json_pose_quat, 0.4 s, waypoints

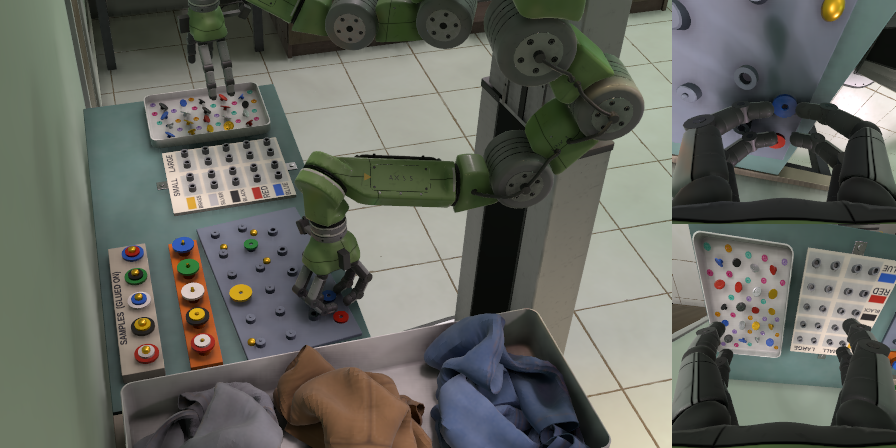R 395 -418 164, 0 0 -100, 0 100 0, 126, tips 18 -74 147, 18 74 147, -18 74 147, -18 -74 147. L 354 135 8, -2 11 -99, -98 -20 0, 21, tips 18 19 130, 18 -18 130, -18 -14 129, -18 15 129. Base. Camera 803 1208 1174, -30 -70 -65, -92 38 0
{"right": {"position": [0.395, -0.418, 0.164], "rotation": [0.001, 0.000, -1.000, 0.000], "gripper": 0.126, "thumb": [0.018, -0.074, 0.147], "index": [0.018, 0.074, 0.147], "middle": [-0.018, 0.074, 0.147], "ring": [-0.018, -0.074, 0.147]}, "left": {"position": [0.354, 0.135, 0.008], "rotation": [0.037, -0.774, 0.630, 0.045], "gripper": 0.021, "thumb": [0.018, 0.019, 0.130], "index": [0.018, -0.018, 0.130], "middle": [-0.018, -0.014, 0.129], "ring": [-0.018, 0.015, 0.129]}, "base": [0.000, 0.000, 0.000]}

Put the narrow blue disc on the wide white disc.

{"left": {"position": [0.357, 0.134, 0.025], "gripper": 0.005, "thumb": [0.018, 0.013, 0.128], "index": [0.018, -0.010, 0.127], "middle": [-0.018, -0.008, 0.127], "ring": [-0.018, 0.008, 0.127]}}
